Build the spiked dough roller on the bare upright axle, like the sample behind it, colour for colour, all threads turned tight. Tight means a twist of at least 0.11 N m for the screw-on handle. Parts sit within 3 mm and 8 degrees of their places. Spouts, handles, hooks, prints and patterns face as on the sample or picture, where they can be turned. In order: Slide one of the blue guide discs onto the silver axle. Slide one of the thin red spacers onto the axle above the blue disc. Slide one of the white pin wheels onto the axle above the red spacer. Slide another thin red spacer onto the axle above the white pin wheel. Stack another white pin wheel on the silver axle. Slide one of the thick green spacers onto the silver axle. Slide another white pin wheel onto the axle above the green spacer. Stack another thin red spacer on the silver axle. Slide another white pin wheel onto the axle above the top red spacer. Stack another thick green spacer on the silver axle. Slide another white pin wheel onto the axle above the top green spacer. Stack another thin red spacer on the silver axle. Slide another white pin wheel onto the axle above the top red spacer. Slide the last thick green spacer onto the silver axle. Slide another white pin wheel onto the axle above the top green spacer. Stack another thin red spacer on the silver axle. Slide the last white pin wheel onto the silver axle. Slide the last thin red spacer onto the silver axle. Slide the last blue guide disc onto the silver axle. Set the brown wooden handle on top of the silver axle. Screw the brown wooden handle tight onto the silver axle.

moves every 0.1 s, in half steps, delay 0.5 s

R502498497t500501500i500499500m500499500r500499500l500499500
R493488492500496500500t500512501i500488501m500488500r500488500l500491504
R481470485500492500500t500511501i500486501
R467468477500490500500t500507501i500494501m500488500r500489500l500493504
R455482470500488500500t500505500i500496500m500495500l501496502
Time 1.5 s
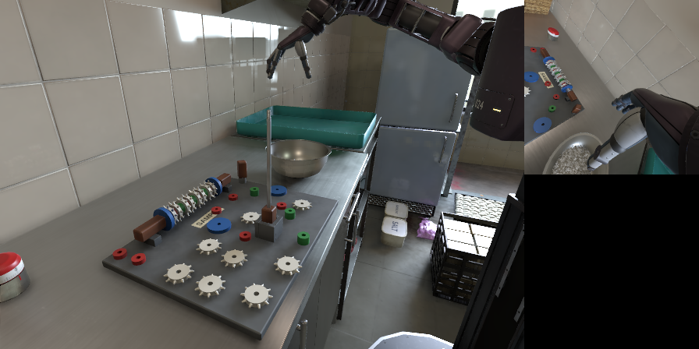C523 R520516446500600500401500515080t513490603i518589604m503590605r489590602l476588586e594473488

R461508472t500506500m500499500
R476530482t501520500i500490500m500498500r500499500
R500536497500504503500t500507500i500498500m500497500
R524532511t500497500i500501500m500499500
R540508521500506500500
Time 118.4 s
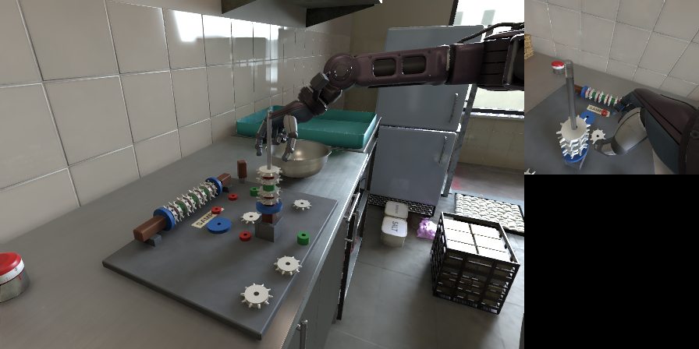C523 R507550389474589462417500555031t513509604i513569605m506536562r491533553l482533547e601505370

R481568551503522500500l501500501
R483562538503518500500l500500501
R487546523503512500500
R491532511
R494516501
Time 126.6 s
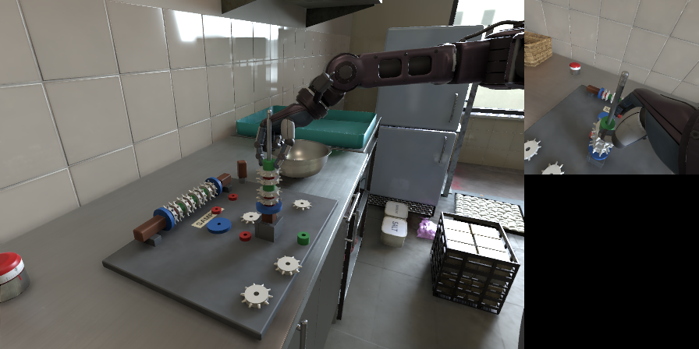C523 R505549374479589460411500546009t515525604i513555605m506537553r492536547l482535543e601505370

R502486501t500495500i500505500
R512490520t499486500i500512500m500499504r500500503l500498502
R527500541500504500500t499489500i500510500m500500505r500499503l501498503
R543518559500508500500t499492500i500506500m500500506r500498506l500499505
R554538567500512500500m500500505r500500504l500500503
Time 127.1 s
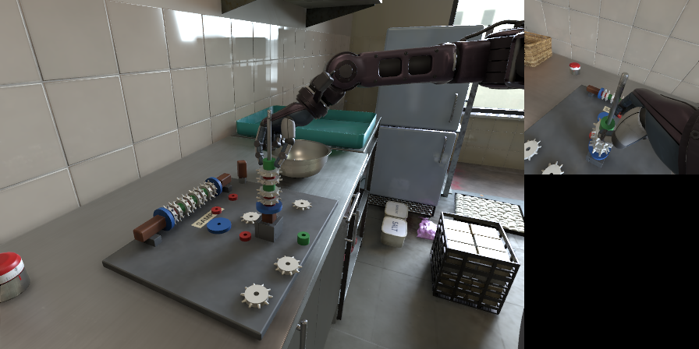C523 R506548374479589460411500546011t514523604i513557605m506537553r492536547l482535543e601505370

R559556568500512500500t499499500m500499504r500500503l500500502
R556568561500512500500r500500502l500500501
R553578556500512500500r500499502l500500501
R549582548501512498500m500500501r500500502l500500501
R539582541501512498500r500500502l500500501
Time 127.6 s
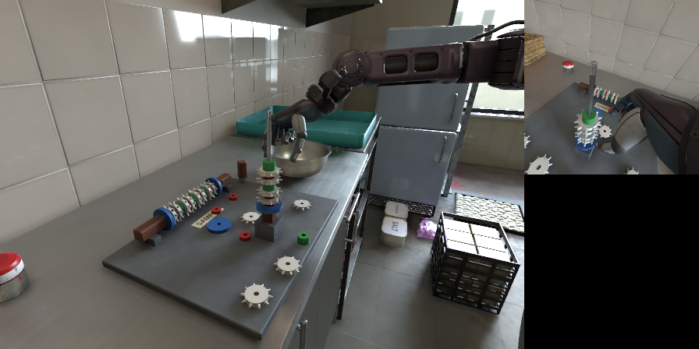C523 R512549383477589461413500549029t513511604i513568605m506537559r492534551l482533547e605505368

R528574529503510500500l501499501e489516504
R512556517502506501500
R502538507500504500500
R500520500
hold
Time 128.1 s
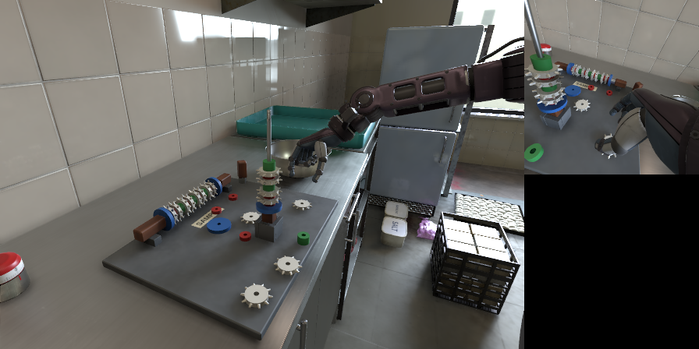C523 R526568399474589463419500559029t513510604i513568605m506536562r492534555l482533549e609509366

R500500497
hold
R497500498
R491508498
R487518497
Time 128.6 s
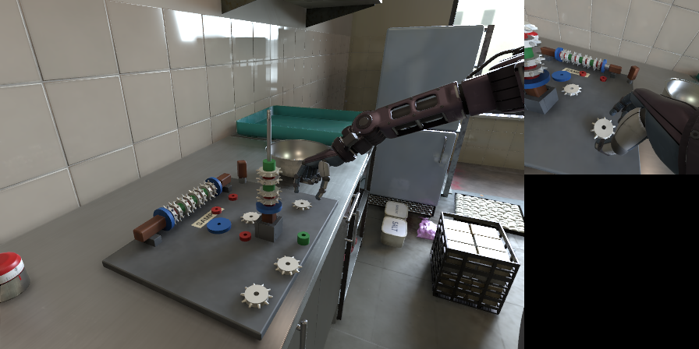C523 R529579402472589464421500562029t513510604i513568605m506536562r492534556l482532550e607513367

R487524497
R488524499
R493520499
R497514498
R500506497
hold
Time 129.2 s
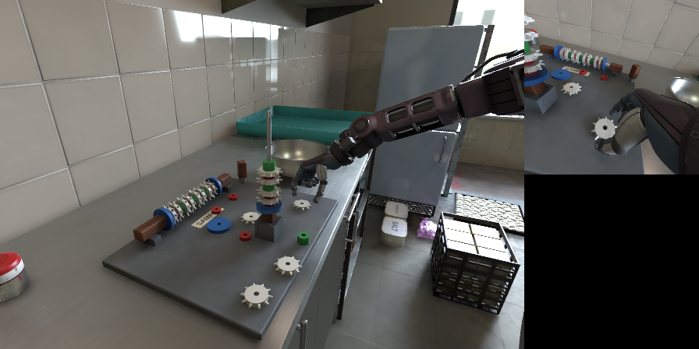C523 R527582402472589464421500562029t513510604i513568605m506536562r492534556l482532550e605514367

hold
Rt500505500i500495500
hold
Rt500505500i500495500
Rt500504500i500495500
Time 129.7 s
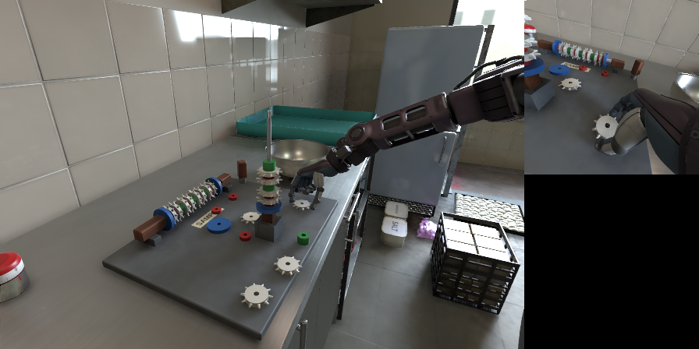C523 R526586403472589464422500562029t513511604i513568605m506536562r492534556l482532550e603517368

Rt499504500
Rt499504500
Rt500501500
Rt500506499i500493499m500500499r500500499
Rt500512498i501487497m500500497r500500497l500500498
Rt501515497i502485496
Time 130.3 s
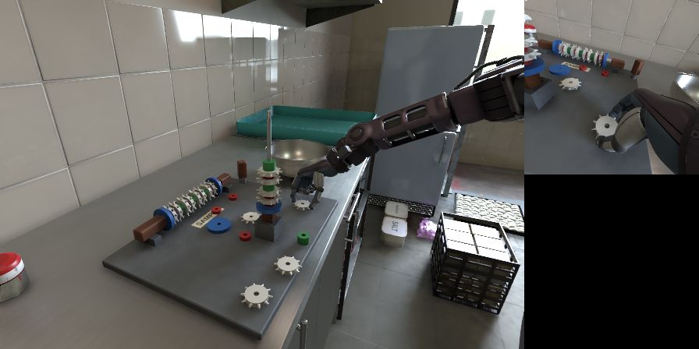C523 R526586403472589464421500562021t513515604i513562605m506536562r492534556l482532550e603517368

R497496498t500512498i501488497m500500497l501500498
R498482496t500510498i501492498m500500497r500500498l501500498
R496462495t500508499i500494499r500500498
R493434489502496501500m500500497r500500498l500500498
R489412484502492501500i501493499r499500498
R486396479500490500500i501491499r499500498l500501499
R484388475500490500500t501510498i502490498m500501498l500501499
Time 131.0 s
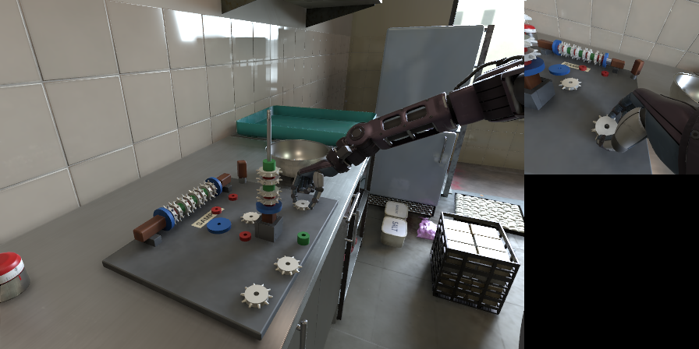C523 R526586403472589464421500562019t513516604i513559605m506536559r492534553l482532548e603517368

R481388472500492500500t501511498i502488497r500501498l500501499
R480388470500494500500t501513498i502487497l500501499
R479390468498496499500t501514497i501486496m500501499r500501498l500501499
R477390467t501516496i501485496l500501499
R475390463500496500500r500501499
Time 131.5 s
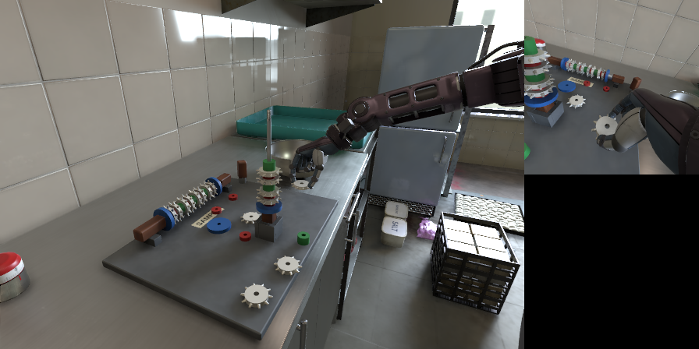C523 R524569400473589463419500558019t513516605i513560605m506536556r492534550l483533545e607510367

R472396461m500500499r500501499l500501499
R466408453500494500500e479468507
R460422447500492500500e473464509
R457450441500490500500e473476509
R455480440498488499500
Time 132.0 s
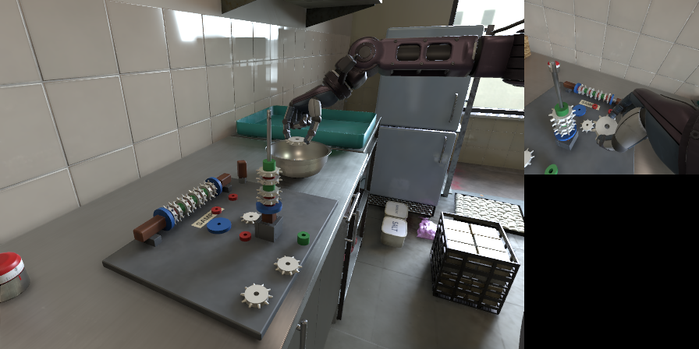C523 R519540393475589462416500555019t513516604i512559605m506538554r492535548l482534544e609503366

R464502452
R476512466499496502500t500511498i502489498
R488510483t500507499i501493499
R496504492500498500500m500500501l500499501
Rr500500501
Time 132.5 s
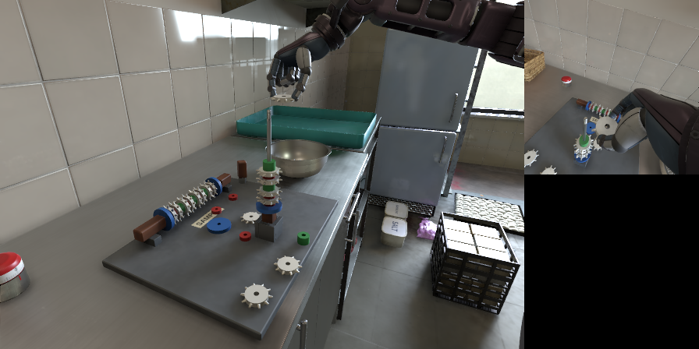C523 R511519381477589461413500550019t513517604i512559605m506538553r492536547l482535543e603496369

Rm500499502
hold
R498502499
R497506498
R497508498
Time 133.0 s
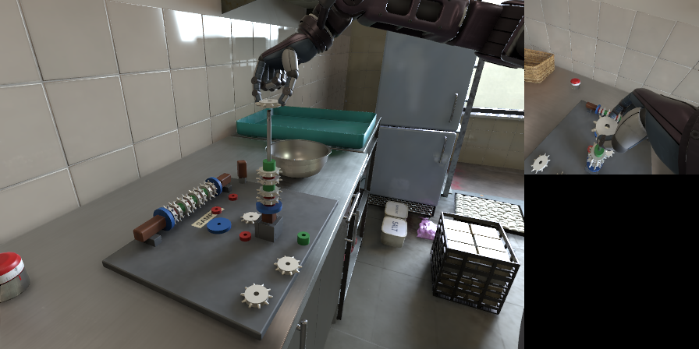C523 R505520374479589460411500546020t513516604i512560606m506538553r492536547l482535543e600496370

R497508498
R500506497
R500506497
hold
hold
hold
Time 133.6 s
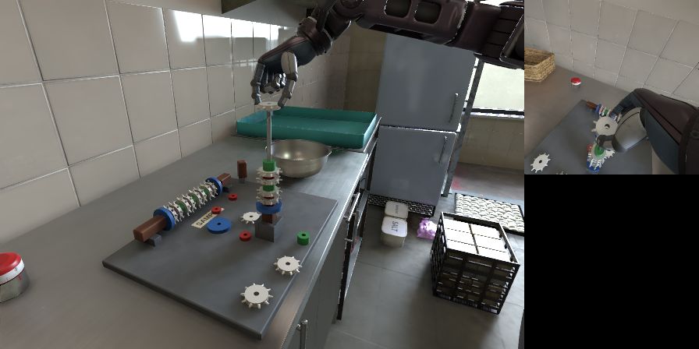C523 R505521374479589460411500546019t513516604i512560605m506537555r492536548l481534544e599496370

R500518497
R500540497
R500564497
R500576497
R500576497
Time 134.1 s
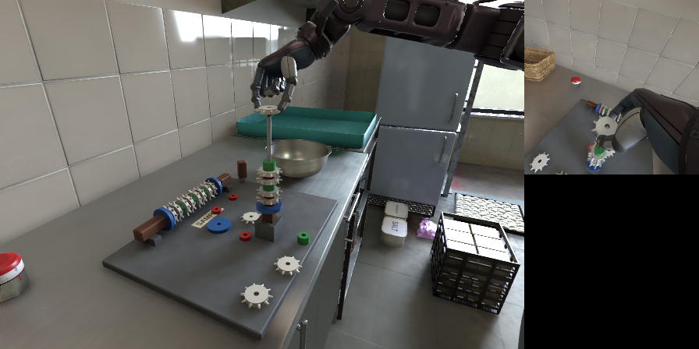C523 R505522374479589460411500546019t513516604i512560605m506537555r492536548l481534544e600497370

R500564497
R500544497
R500528497
R500512497
R500504497
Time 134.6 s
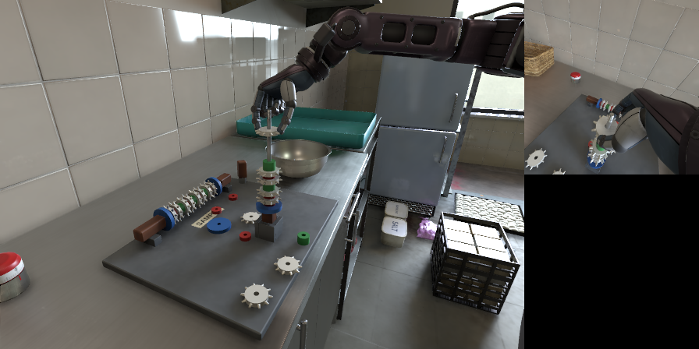C523 R505534374479589460411500546019t513516604i512560605m506537555r492536548l481534544e601501370

hold
hold
R498498499t500503500i501496500
R498496499t500499500i500499500
R500492497t500498500i500502500
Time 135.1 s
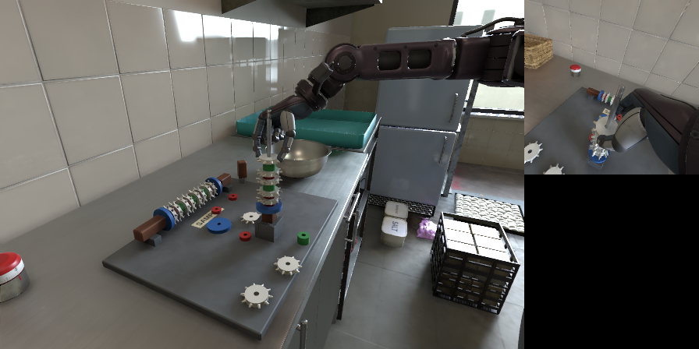C523 R505545374479589460411500546019t513516604i512560605m506537555r492536548l481534544e601504370

R500488497t500496500i500504500
R500484497t500493500i500510500m500500502r500500502l500500501
R502480501t500495500m500500505r500500503
R506484522500506500500t500498500i500505500m500500505r500500503l501499505
R509490547500514500500m500500505r500500503
R504504566500524500500l500500503e502496501
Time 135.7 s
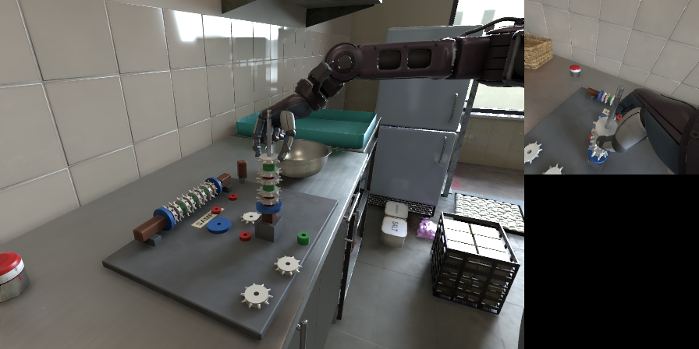C523 R505545374479589460411500546022t512514605i512561606m506537555r492536548l481534544e601504370

R494522576500532500500l500500501e492498504
R477544576502536501500m500500501r500500502l500500501e473504509
R460562571502538501500e456518511
R451574563503538500500e441522515
R446580557501538498500r500499501
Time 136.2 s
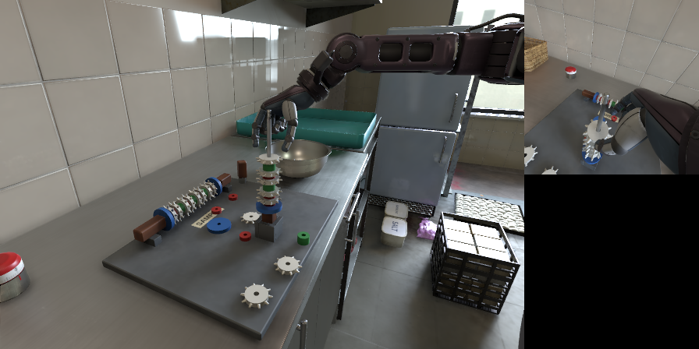C523 R506541379477589460413500550031t512509605i512570606m506537560r492535552l482533548e601503370

R446584550500536500500
R449586546502536501500
R455584539502534501500r500499501
R464574527502528501500
R477558517503520500500
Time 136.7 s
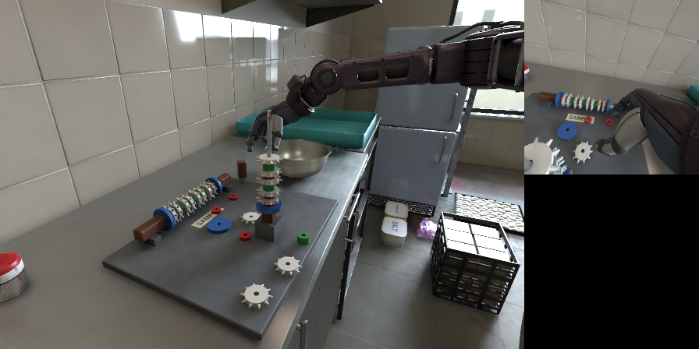C523 R499553398466589469433500574031t512510605i512569606m506537562r492535554l482533549e593505372

R485540509
R493520502500504500500
hold
hold
hold
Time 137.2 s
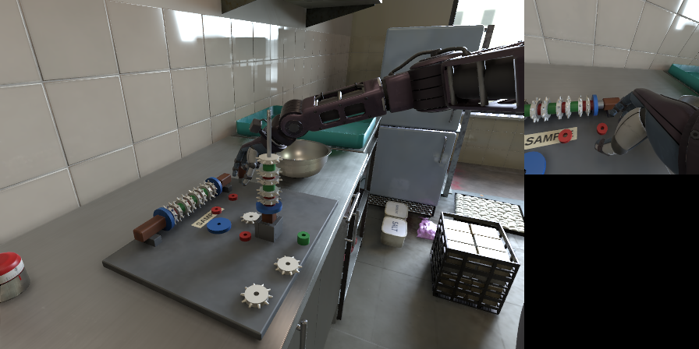C523 R487574410459589480457500590031t512510605i512569606m506537562r492534555l482533549e575515373

R494508498t500505500i500491500l500499501
R490518503
R489524504i500495499
R492526504t500504500i500498499
R494520501t500501500i500497500
R498514499t500505499i501492499m500500499r500500499l501500499
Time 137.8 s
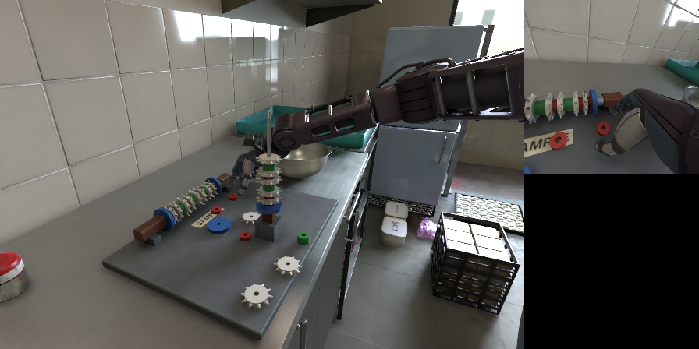C523 R485580412458589482461500592031t512510605i512569606m506537562r492534556l482533549e571518372

Rt500503500i500497500m499500500l501500500
Rt500502500i500502500r499500500
Rm500500501r500500501
R500500497
Rt500505500i500495500
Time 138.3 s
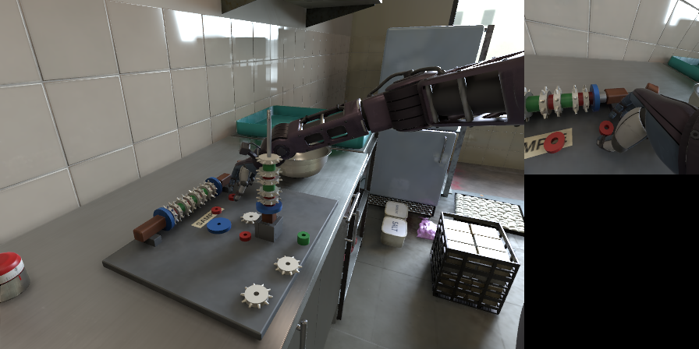C523 R483585413458589482461500592021t512515605i512561605m506537562r492534556l482532550e567522371

Ri500495500
Rt500506500i500495500
Rt499505500i500495500
Rt499505500
Rt500505499i501494499r500500499
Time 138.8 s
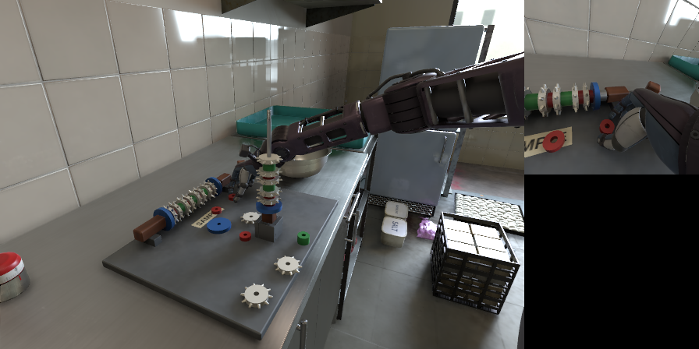C523 R483586414458589482461500592018t513518605i513560605m505537562r492534556l482532550e566522371

Rt501510497i502488496m500500498r500500498l500500498
Rt501515495i502484494m500500497r500500497
R500498497i502486495l501500498
R501484496t501514496i502487496m500500497r500500498l501500498e505486504
R505466494502496501500t501513496i502489497m500500497r500500498e517474508
R517442485502490501500t500508498i501493498r500500498l500500498
R528424476500482500500t500507498m500500497r500500498l500500498
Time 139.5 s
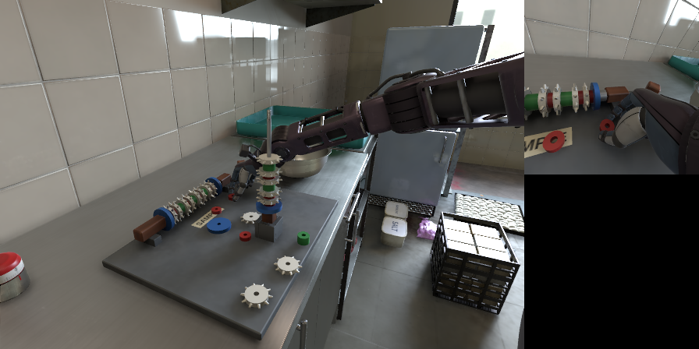C523 R483586413458589482461500592010t513523605i513555606m506537562r492534555l482532550e566522371

R537412468500476500500t500508498i501492498r500500498
R539408462500472500500t500509498i501490498m500500498r500500498l500501498
R537406455500472500500t501511497i502489497m500500498r500501498
R535404451500472500500t501513497i502487497
R533404447500470500500t501514496i502486496m500501498r500501499l500501499
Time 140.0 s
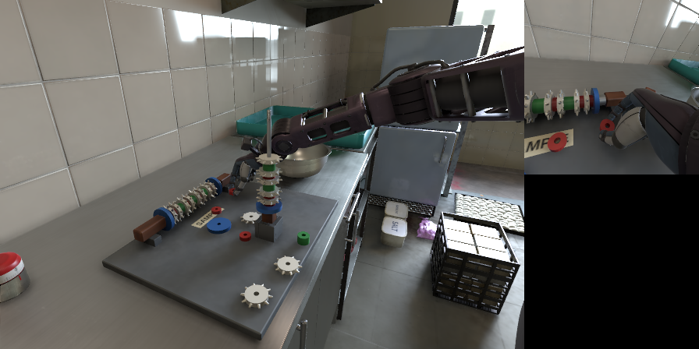C523 R484580412458589481458500591009t513524604i513555605m506537557r492533552l483533547e570518372

R530404448498470499500t501516495i502485495r499501499
R530406448498470499500
R529406446500468500500t502515496r499501499l500501499e536468490
R530406445500468500500r500501499
R528412444498470499500
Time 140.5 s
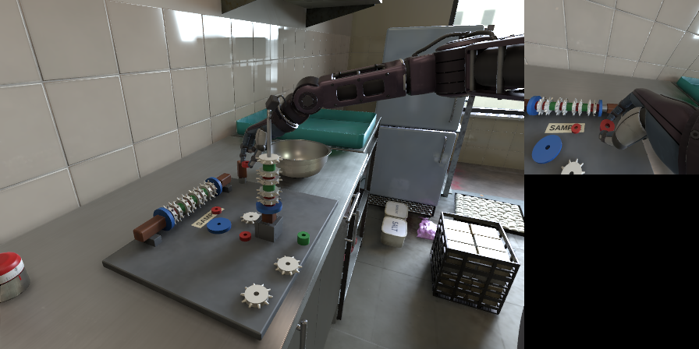C523 R494557403464589473439499580009t513523604i513554605m506537554r492534549l482534544e587507373

R524422446498474499500
R519436449500478500500
R512456459500484500500
R507476468498490499500
R502490481t501514496i502488496
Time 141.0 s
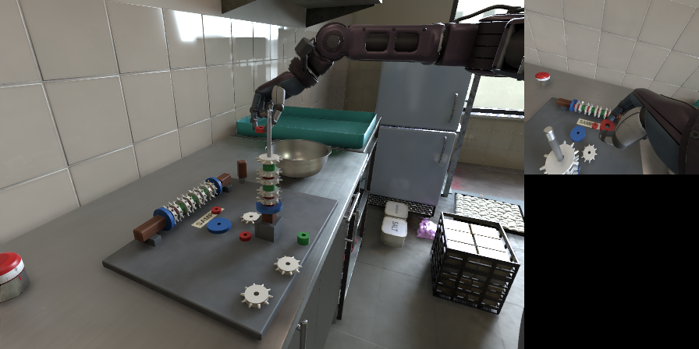C523 R502534390472589465421499561010t513524604i513554605m506538553r491535548l482535543e597499371

Rt500509498i501492498
R500498497t500507498i501494498m500500501
Ri501493498r500500501l500500501
R500500497
R498500493m500500501l500499501
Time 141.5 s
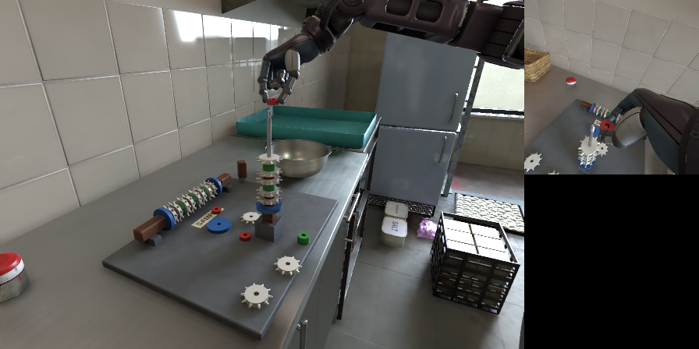C523 R507520379479589460412500547010t513523605i513554605m506538553r492536547l482535543e601496370

R496500489
R493500487
R493500487
R494502488
R495502486
R495502486
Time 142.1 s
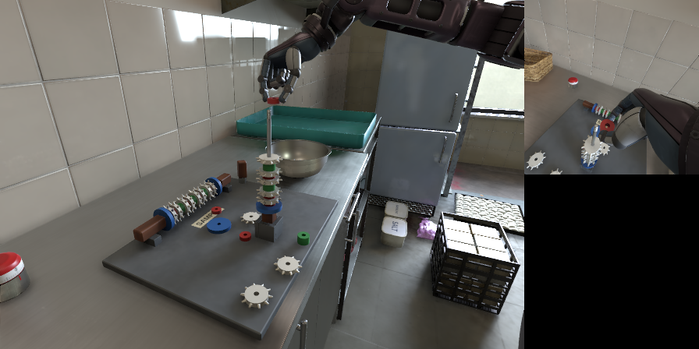C523 R507519378479589460411500546010t513523604i513555605m506538554r492536548l482535544e601496370

R494502488
R495506491
R496508495
R500510497
R501510498
